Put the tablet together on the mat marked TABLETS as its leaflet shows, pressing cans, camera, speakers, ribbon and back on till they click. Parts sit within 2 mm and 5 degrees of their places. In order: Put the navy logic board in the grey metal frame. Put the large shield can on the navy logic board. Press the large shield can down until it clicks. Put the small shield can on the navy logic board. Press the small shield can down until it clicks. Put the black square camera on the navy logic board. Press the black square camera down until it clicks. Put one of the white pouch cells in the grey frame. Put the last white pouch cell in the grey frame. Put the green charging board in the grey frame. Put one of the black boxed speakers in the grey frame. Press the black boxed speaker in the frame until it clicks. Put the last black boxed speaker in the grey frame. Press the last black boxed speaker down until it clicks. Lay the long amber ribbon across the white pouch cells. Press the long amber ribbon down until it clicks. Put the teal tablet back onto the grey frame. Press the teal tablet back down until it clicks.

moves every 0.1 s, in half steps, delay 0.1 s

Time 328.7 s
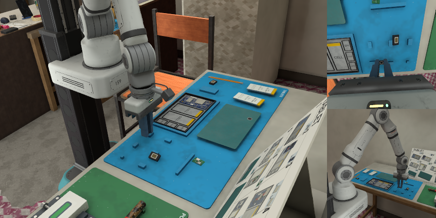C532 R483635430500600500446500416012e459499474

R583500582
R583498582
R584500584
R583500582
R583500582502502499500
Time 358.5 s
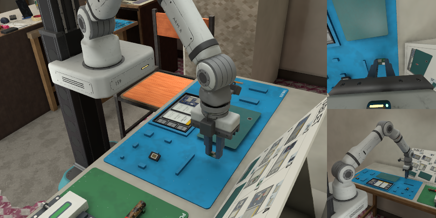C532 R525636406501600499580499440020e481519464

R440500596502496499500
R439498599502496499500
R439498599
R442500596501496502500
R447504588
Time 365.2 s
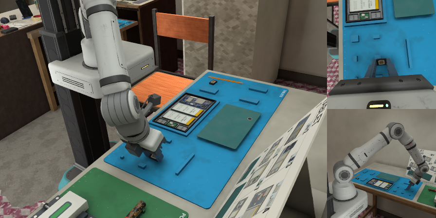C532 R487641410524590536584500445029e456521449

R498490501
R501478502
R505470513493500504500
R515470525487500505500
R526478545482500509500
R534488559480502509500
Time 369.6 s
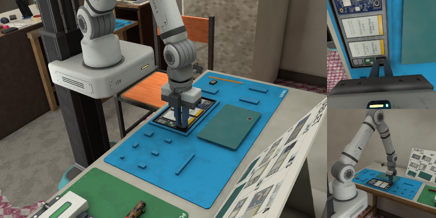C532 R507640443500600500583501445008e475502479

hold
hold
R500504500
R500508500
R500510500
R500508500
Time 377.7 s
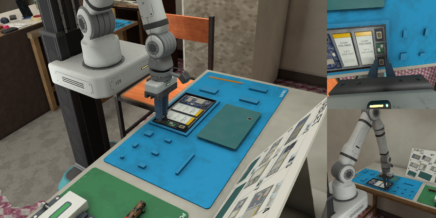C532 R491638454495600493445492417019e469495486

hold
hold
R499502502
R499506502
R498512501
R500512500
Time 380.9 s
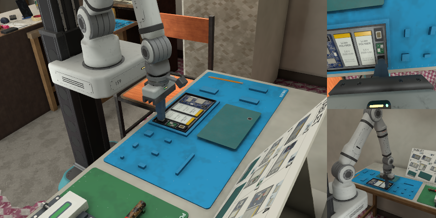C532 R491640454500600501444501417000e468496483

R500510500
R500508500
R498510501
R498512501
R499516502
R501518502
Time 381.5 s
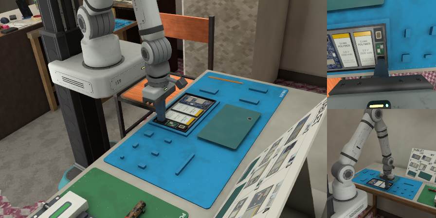C532 R491641454500600500444500417000e469497482

R501520502
hold
hold
R498498501
R501482504
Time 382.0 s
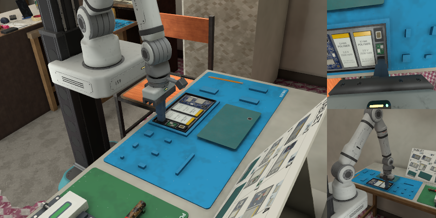C532 R491641454500600500444500417000e469497482

R512474513500498500500
R524474529500498500522
R542482549
R556486564500498500500
R567490575
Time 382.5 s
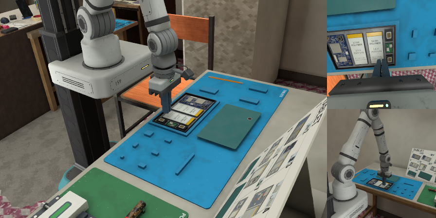C532 R497636461500600500445500416007e469494488

R571496581500498500500
R573498582
R573500582502498499500
R573500582
R573500582502498499500
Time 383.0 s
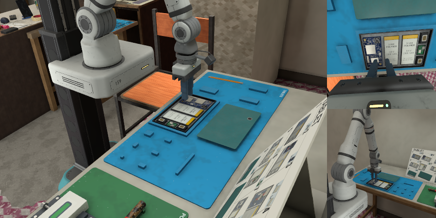C532 R514635481499600500447500415022e478494500

R573500582500498500500
R573500582499496498500
R573500582
R571500583502498499500
R571500583502498499500
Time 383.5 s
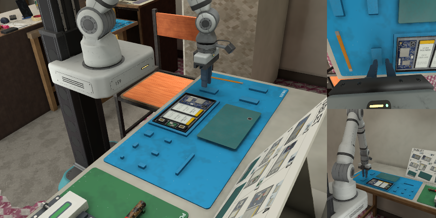C532 R533635501500600500449500414022e487496512

R571502581
R567506575
R559510567500498500500
R544514550
R527514532
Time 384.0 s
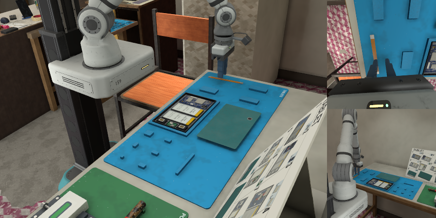C532 R549637520499600500450499413022e497501522

R514510515502498499500
hold
R500500500
hold
hold
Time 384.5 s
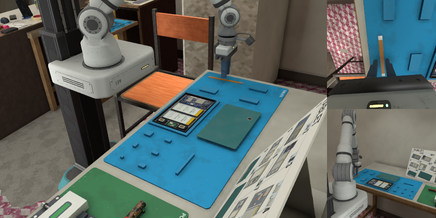C532 R552638523499600500451500413022e500504525

hold
R501512498
R501522496499502498500
R501526496
R499518498
R500510500
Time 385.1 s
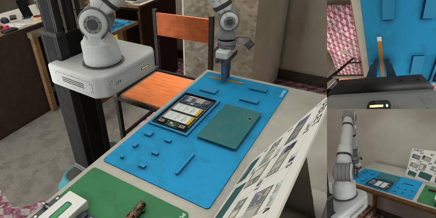C532 R552642522500600500450500413022e502505524

R500506500
hold
hold
R500502500500500500487
hold
hold
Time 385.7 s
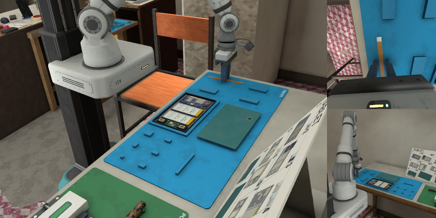C532 R552643522500600500450500413022e503506524

hold
hold
hold
R501500502500500500497
hold
hold
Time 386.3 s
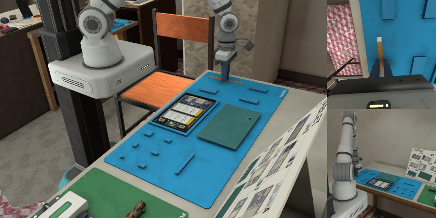C532 R552643522500600500450500413011e503506524

hold
R500486500
R499472498500498500500
R493466489500486500500
R484474477500474500500
R472480464500464500500
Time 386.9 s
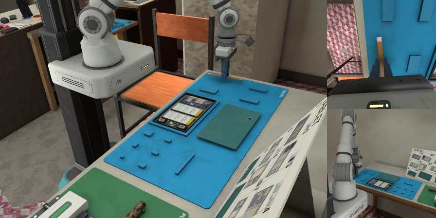C532 R551639521500600500455500411011e500504524

R463482452501460502500
R456486443500460500500
R453494438500460500500
R453498438500458500500
R453498438500458500500
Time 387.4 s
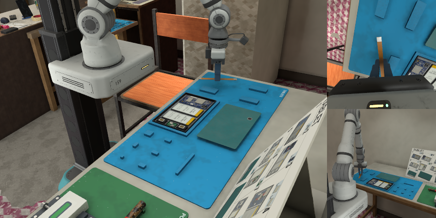C532 R541636508500600500488501401011e493499517

R453498438500458500500
R453500438498458501500
R453500438498458501500
R453500438498458501500
R453498438500458500500
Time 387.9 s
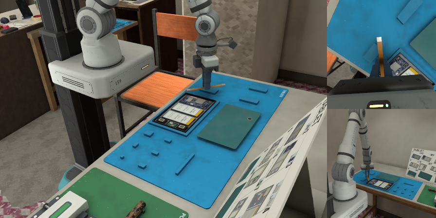C532 R529635492500600500524500403011e487496509

R453500438500458500500
R453500438500458500500
R453500438500458500500
R453502438500458500500
R453504440498458501500
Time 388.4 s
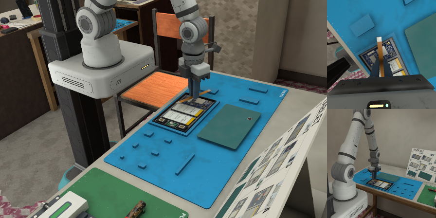C532 R517635477500600501557501418011e481495500

R456508443498458501500
R462512450498460501500
R471516462500464500500
R481518474500472500500
R491512488500484500500
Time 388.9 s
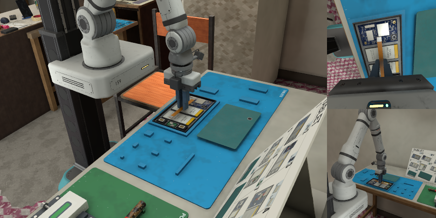C532 R508638465500600501581500442011e477496491

hold
hold
hold
R500506500
R502512499498500501500
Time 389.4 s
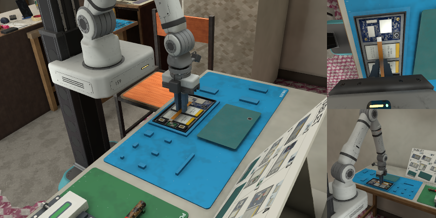C532 R507639464500600501584500445011e477497490

R502512499
R500508500
hold
hold
hold
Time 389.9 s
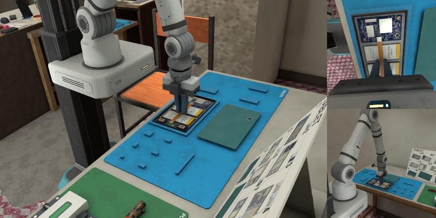C532 R507641464500600500584500445011e478498489

R500500500500502500506
hold
hold
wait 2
R500494500
R500490500
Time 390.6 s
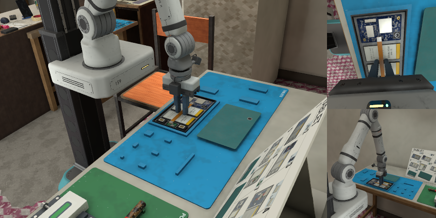C532 R507642464500600500583500445017e478498489

R500490500
hold
hold
R500500500501500502483
hold
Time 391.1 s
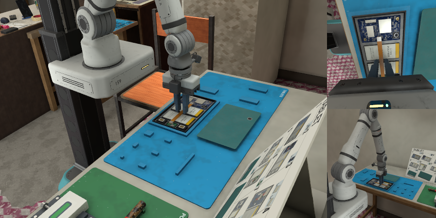C532 R507640464500600500583500445017e477498489

hold
hold
hold
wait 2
R500502500
R500506500
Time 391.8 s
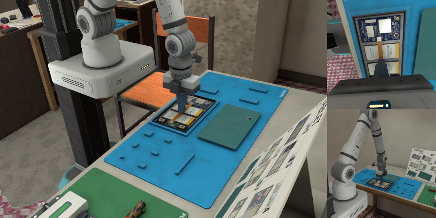C532 R507640464499600500583501445000e478498489

R500508500
R500508500
R500508500
R500512500
R500514500
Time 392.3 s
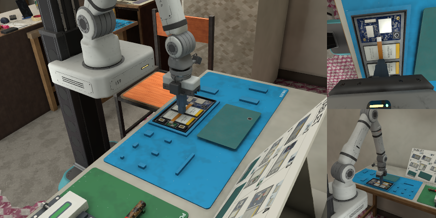C532 R507641464500600500583500445000e478498489

R500516500
hold
hold
R500498500
R502480499
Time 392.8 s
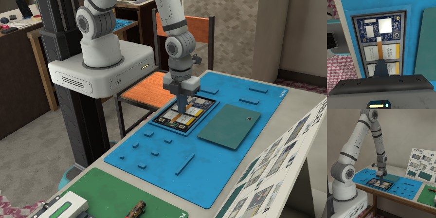C532 R507641464500600500583500445000e479499489

R511466493503500503500
R523460486506500507540
R546472471509500512540
R564482461510500514540
R573492456510500516540
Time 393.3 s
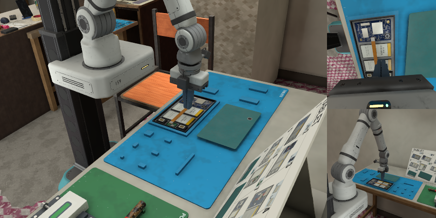C532 R514634460494600505583508445005e478497490

R577498453508500514540
R579500453508500514540
R580500450510500514533
R580500450510500514500
R579500453509500512500
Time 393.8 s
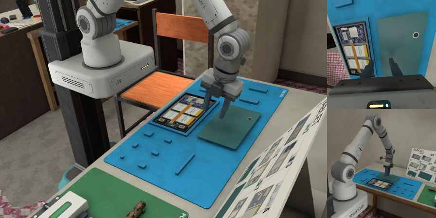C532 R533633448481597513581523446050e491510482

R571502457507500513500
R564504461507500513500
R548510471507500513500
R532512481506500509500
R514510492
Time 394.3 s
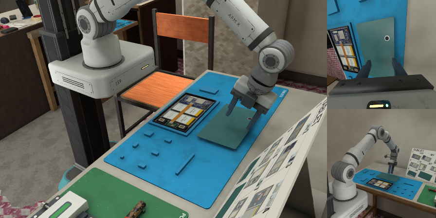C532 R549635438470593520578537449061e503530474

hold
R500500500500500500500
R498498501
hold
R503504503
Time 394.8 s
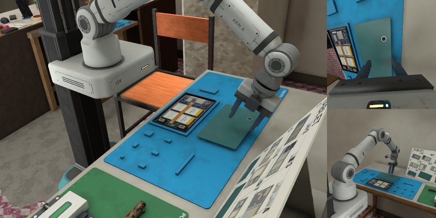C532 R550636437469593521577538449061e505534473

R509516512
R510522514501500502500
R504518509
R495510505
R487504507
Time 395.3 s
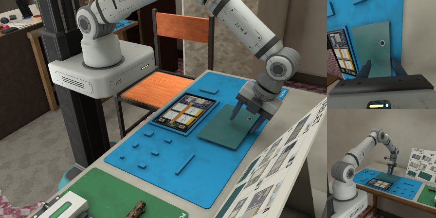C532 R552639439468592521577539449061e507536474

R481500513
R473500517
R473496517503500503500
R484488510507500511500
R493482504513500517500
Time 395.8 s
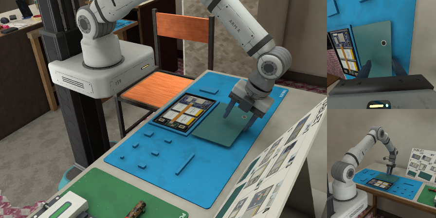C532 R546639443467592522577540449061e505532475

R493478504517500525500
R487472507518500528500
R489462507518498530500
R488454509517500525500
R481446513510500514500
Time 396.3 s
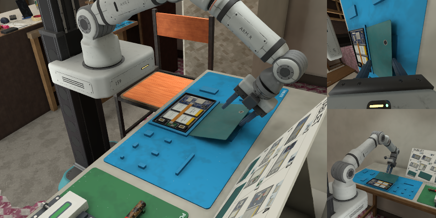C532 R545632444448578534566562457061e508541472

R475448515503500505500
R479460514500500500500
R487480507499500498500
R495492503
hold
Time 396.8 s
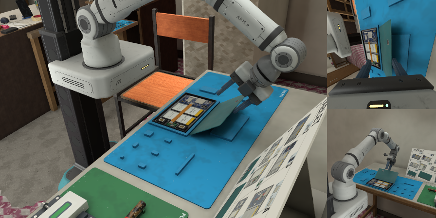C532 R540623447446576536564565458061e506535474

hold
R500500500500500500460
R500498500500500500460
R500498500500500500460
R500500500500500500460
R500500500500500500460
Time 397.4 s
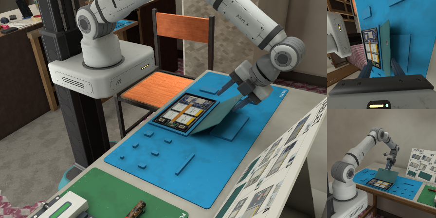C532 R540622447446576536564565459049e506534474

R500500500500500500460
hold
hold
hold
hold
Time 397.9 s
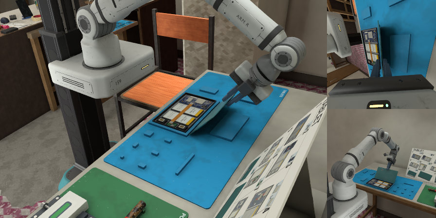C532 R540622447446576536564565459004e506535474

hold
hold
R500492500
R501484498
R501474498
R500470500501500502500
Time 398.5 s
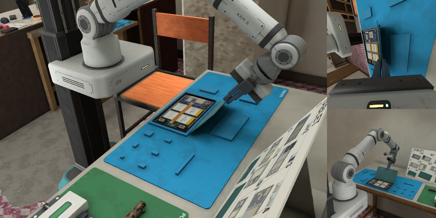C532 R540620447446576536564565459003e506534474

R493476506504500507500
R481490513507500513500
R463504524511500518500
R447512534513500519500
R436514541513500519500
